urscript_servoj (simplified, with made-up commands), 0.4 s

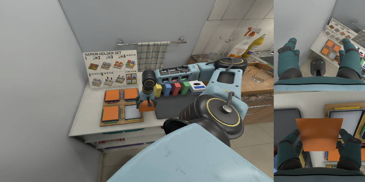R joints 97 90 -114 136 77 -79 -6, 319 -317 93, -1 -1 -100, 60 80 -1, 97, tips 18 -56 132, 19 57 132, -19 57 132, -19 -57 133. L joints 164 -6 -122 31 -40 101 -57, 445 30 709, 64 -7 -77, -4 -100 6, 112, tips 19 66 131, 19 -66 131, -19 -66 131, -19 66 131. Torso joints 704. Base. Head -41 49. Camera 111 -54 601, 49 -43 -75, -66 -75 0
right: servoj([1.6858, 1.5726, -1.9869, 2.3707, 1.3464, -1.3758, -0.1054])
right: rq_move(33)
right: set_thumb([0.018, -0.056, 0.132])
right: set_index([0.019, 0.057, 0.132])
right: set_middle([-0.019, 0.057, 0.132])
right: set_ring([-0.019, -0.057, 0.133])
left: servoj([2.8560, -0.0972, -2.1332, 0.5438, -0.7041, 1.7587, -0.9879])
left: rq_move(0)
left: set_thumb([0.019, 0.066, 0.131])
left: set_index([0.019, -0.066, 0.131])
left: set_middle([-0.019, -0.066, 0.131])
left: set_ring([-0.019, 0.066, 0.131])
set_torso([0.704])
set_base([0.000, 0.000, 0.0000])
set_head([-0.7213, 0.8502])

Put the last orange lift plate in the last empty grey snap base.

right: servoj([1.6486, 1.1815, -2.0163, 2.2149, 1.3600, -1.2537, 0.1045])
right: rq_move(66)
right: set_thumb([0.018, -0.047, 0.133])
right: set_index([0.019, 0.042, 0.135])
right: set_middle([-0.019, 0.043, 0.135])
right: set_ring([-0.019, -0.043, 0.135])
left: servoj([2.8604, -0.0944, -2.1316, 0.5529, -0.7025, 1.7569, -0.9833])
set_base([0.000, 0.000, 0.0006])
